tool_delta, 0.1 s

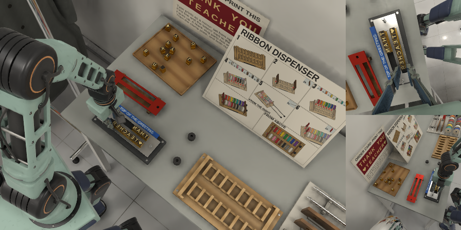R -166 1073 434, 0 100 0, -62 0 -78, 22. Camera 1129, 3 92 39, 100 -3 0

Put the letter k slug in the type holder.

R497485483500500494500
